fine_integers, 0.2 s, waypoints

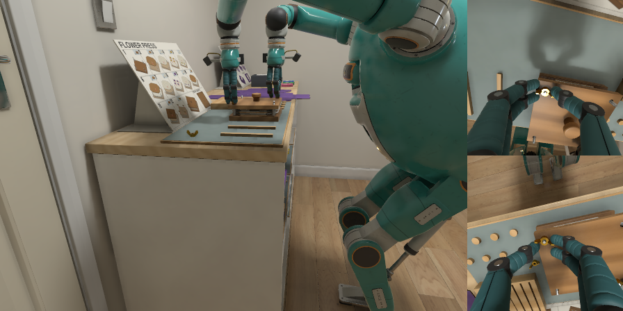R 391 -98 881, 0 0 -100, 16 99 0, 16, tips 0 -17 146, 12 16 147, -12 16 147. L 518 33 882, -1 0 -100, 15 -99 0, 17, tips 0 18 145, 12 -16 146, -12 -16 146. Base. Camera 294 923 1016, 23 -91 -34, -97 -23 -4
39060,-9760,88147,2532,31309,-53,1596,0,-1702,14609,1152,1625,14676,-1151,1582,14659,51770,3287,88232,31302,2401,-118,1678,0,1757,14521,1152,-1649,14645,-1151,-1614,14647,0,0,0

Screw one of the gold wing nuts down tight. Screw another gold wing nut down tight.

38928,-10039,88160,9556,29924,-54,1580,0,-1652,14610,1152,1587,14703,-1151,1505,14648,51785,3032,88241,30976,-4690,-58,1638,0,1661,14493,1152,-1659,14640,-1152,-1625,14650,-15,-12,1
